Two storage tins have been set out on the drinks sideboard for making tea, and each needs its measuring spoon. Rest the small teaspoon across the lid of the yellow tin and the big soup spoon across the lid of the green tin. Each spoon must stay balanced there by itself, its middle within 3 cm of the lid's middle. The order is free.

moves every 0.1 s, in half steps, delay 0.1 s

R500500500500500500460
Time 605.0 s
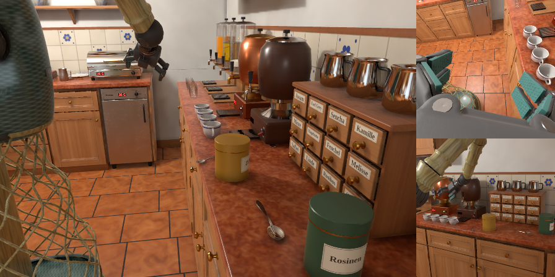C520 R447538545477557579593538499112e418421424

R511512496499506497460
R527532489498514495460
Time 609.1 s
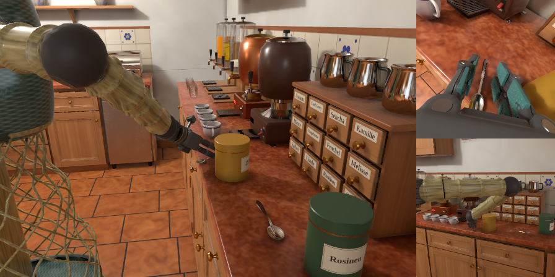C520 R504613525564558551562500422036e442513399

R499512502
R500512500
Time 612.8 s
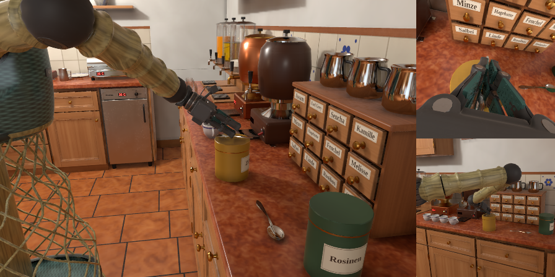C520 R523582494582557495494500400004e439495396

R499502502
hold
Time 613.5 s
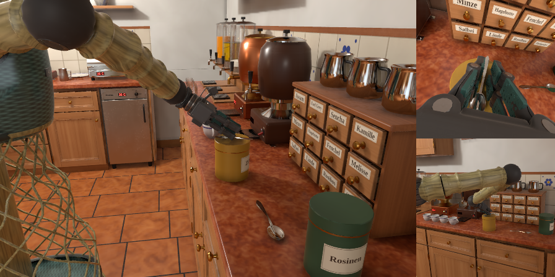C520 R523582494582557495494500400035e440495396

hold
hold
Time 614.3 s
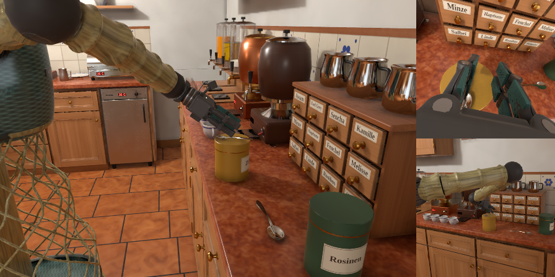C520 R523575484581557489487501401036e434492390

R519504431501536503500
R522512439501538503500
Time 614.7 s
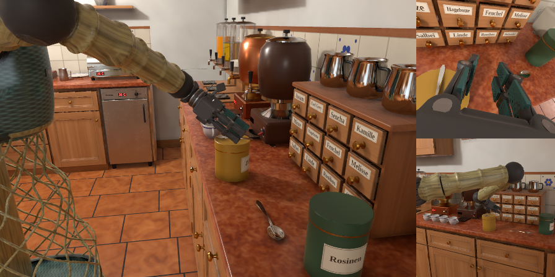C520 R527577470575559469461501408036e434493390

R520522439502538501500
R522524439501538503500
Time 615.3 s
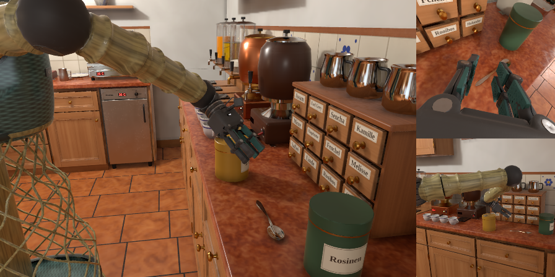C520 R534586450555561443427502432036e439498395

R521534446499536502500
R520536448502536501500
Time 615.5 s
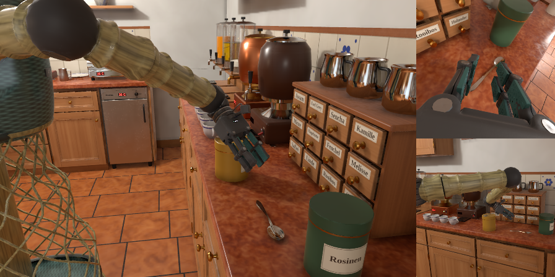C520 R536590444546561435418501443036e441501398

R517538449502536501500
R517540450501536503500
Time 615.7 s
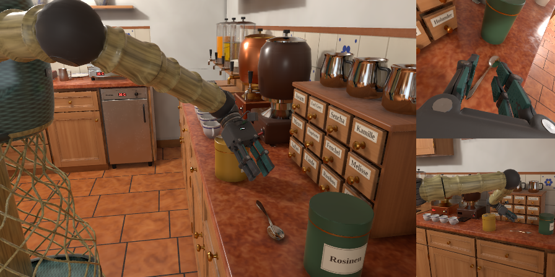C520 R538594438536562430411501454036e443504400

R518542453501536503500
R517544455502536501500
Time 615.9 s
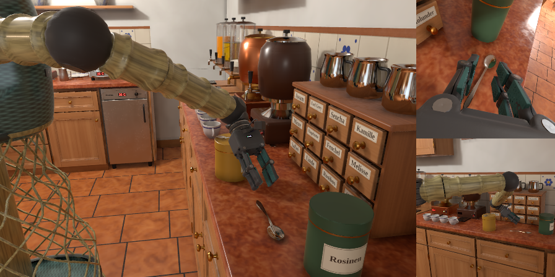C520 R540599433526563426406500467036e446507404

R513546458500532500500
R513544462500522500500
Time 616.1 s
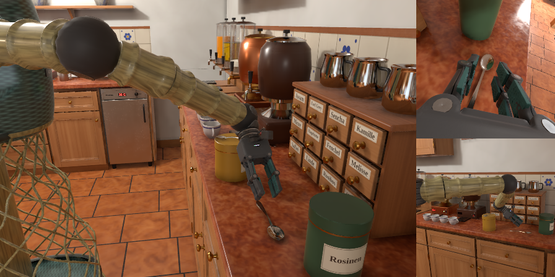C520 R541604428516563424402500480036e448511407

R510540469500512500500
R507532477
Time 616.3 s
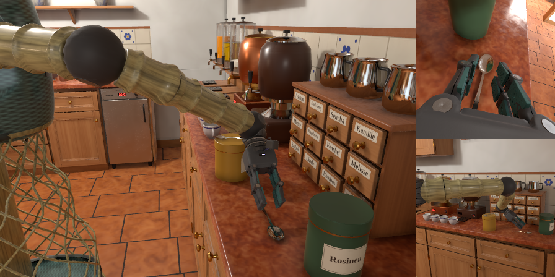C520 R543608424512563423401500485036e449515409

R501520487
R499506497
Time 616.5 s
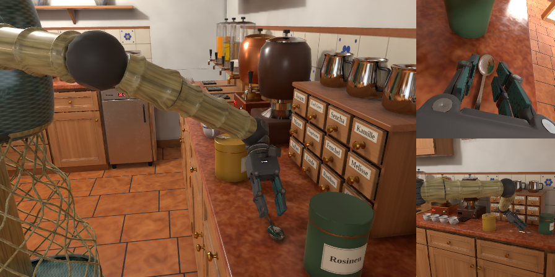C520 R543611422511563423401500485036e449516409

R499500502
hold
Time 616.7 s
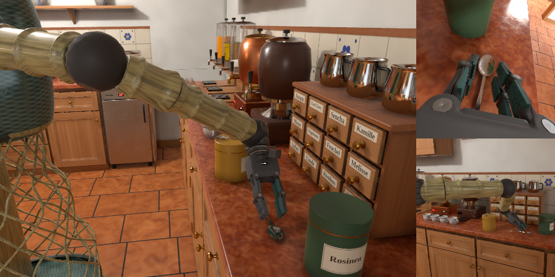C520 R543611422512563423401500485036e449516409

hold
R498502499
R496504498500502500500
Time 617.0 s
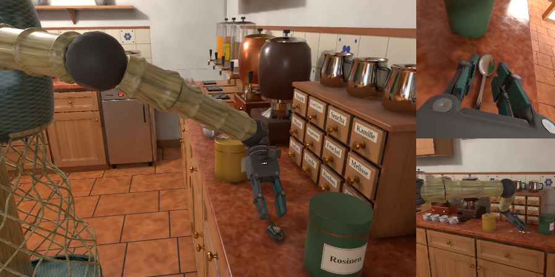C520 R543611422512563423401500485036e449516409

R496508498
R497508496500502500500
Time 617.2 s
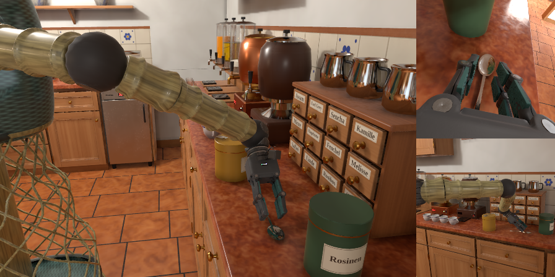C520 R543612422511563423401500486036e449517409

R497510496
R496510498
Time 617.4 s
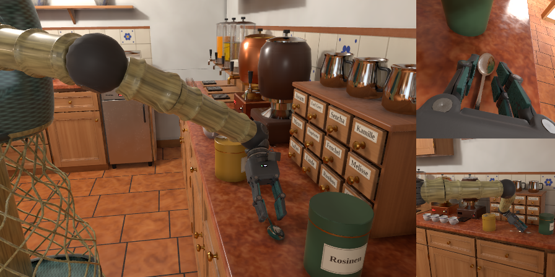C520 R543613421511563423401500486036e449517409

R498510499
R500508500
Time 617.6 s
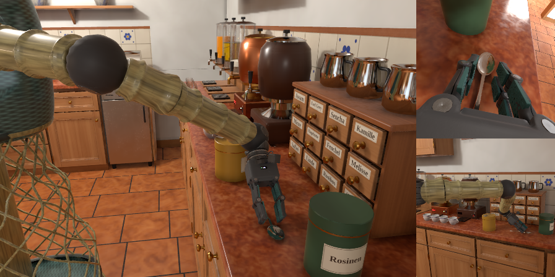C520 R542615421511563423401500486036e449518409

R499498502
hold
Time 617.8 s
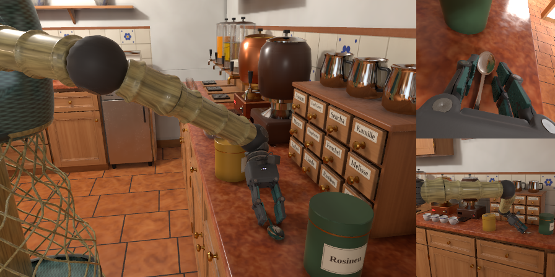C520 R542615421511563423401500486036e449518410

hold
hold
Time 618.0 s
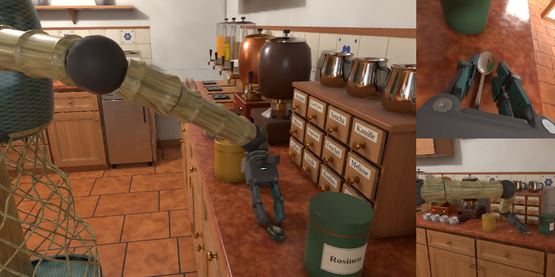C520 R542615421511563423401500486036e449518409

hold
hold
hold
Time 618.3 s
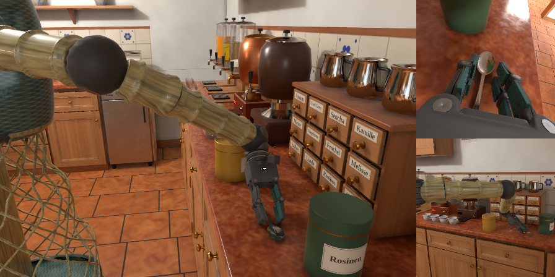C520 R542615421511563423401500486036e449518409

R500498500500500500464
hold
hold
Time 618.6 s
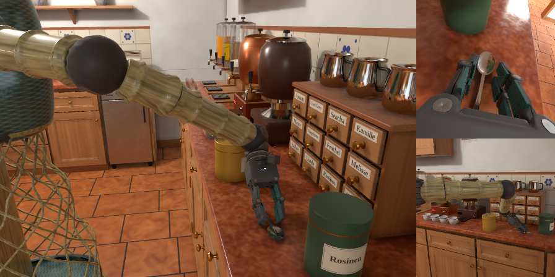C520 R542615421511563423401500486024e449518409

hold
hold
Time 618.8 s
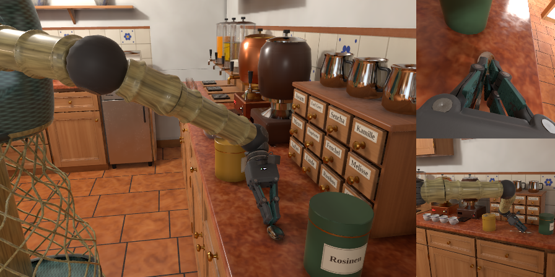C520 R542615421511563423401500486007e449518409

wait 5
R499496502
hold
hold
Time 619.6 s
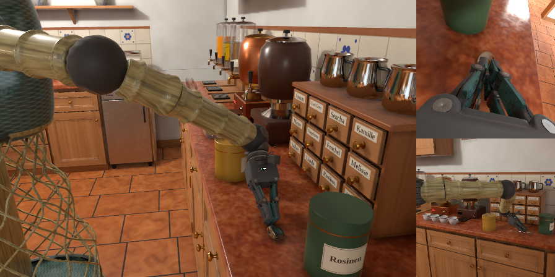C520 R542614421511563423401500486007e449518409

hold
R497482492
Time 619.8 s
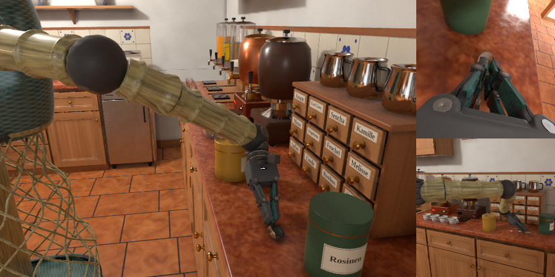C520 R542614421511563423401500486007e449518409

R495462482
R493434472
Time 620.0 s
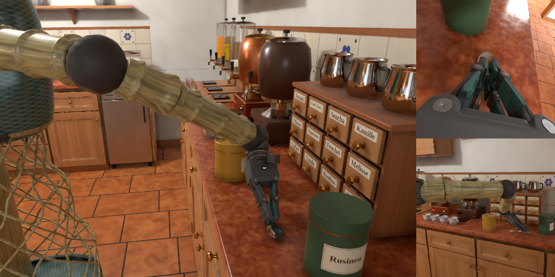C520 R542612420511563423401500486007e447515407

R489416466500498500500
R487406465500494500500
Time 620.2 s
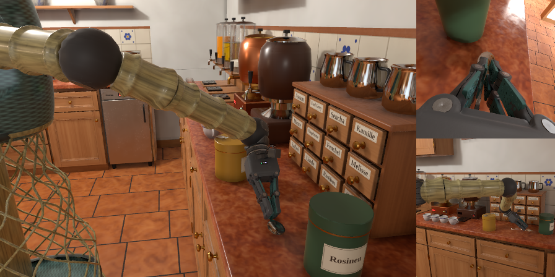C520 R542604417511563423401500486007e444510402

R487404465500490500500
R491404467500488500500
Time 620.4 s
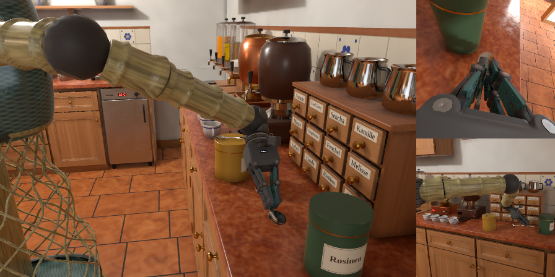C520 R540594413514563424402500483007e440504396

R496406467499488502500
R509410462497490501500
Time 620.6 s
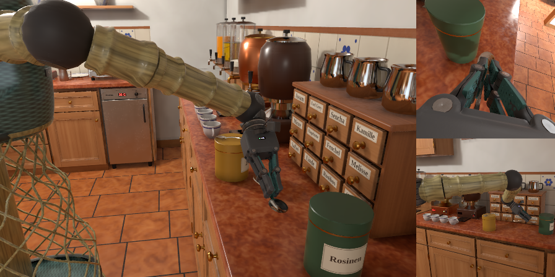C520 R539584409517564425402500478007e436499391

R527418457498490499500
R547436451500488500500
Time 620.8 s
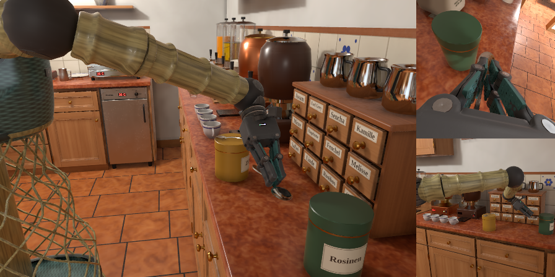C520 R541575405520563425403500474007e433495388

R562454443500486500500e495492496
R571476438498488499500e503506504
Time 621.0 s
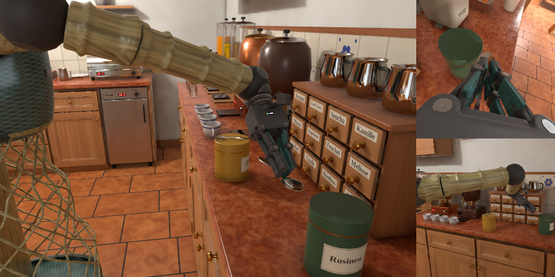C520 R547569399523564426405500470007e432494388

R575494438499488497500
R574512440499488497500
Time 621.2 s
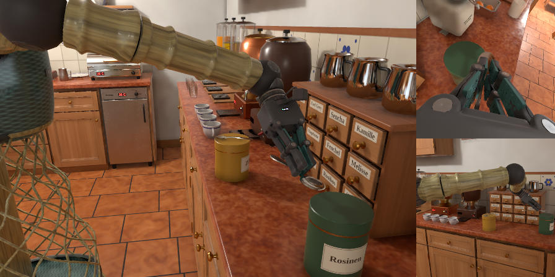C520 R554567392526564427406499466007e434495389

R570524444498488499500
R553534458
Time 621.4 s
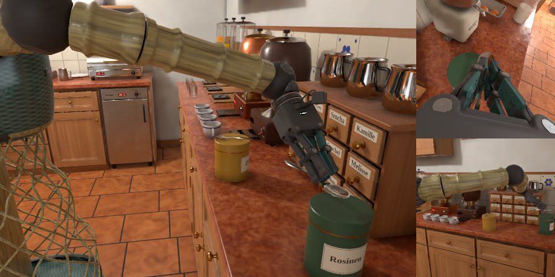C520 R563568385529564428407500462007e437498392

R533540476
R516532490
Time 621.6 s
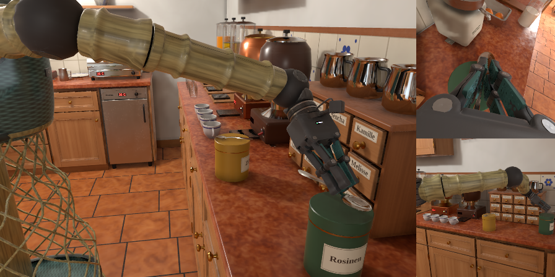C520 R568572381530563429408499460007e439500395

R504522497
hold
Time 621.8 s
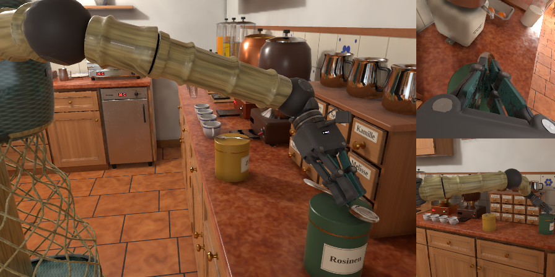C520 R569576380531563429408500460007e440502396

hold
hold
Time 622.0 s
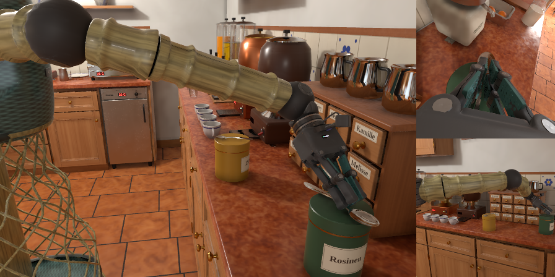C520 R569576380531563429408500460007e440502396

hold
R499500502500500500529
hold
